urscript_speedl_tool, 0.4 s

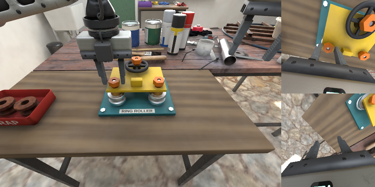R 258 113 264, 0 100 0, -90 0 43, 60. L -77 195 267, 0 100 0, 100 0 5, 41. Base. Head 0 43. Camera 1099, 0 68 73, 100 0 0

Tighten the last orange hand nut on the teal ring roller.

speedl(in_tool([0.000, 0.000, 0.000, 0.00, 0.00, 0.00]), a=5) # right
rq_move(117) # right
speedl(in_tool([-0.006, -0.109, -0.116, 0.00, 0.00, 0.01]), a=5) # left
rq_move(131) # left
set_base([0.000, 0.000, 0.000])
set_head([0.00, 0.00])
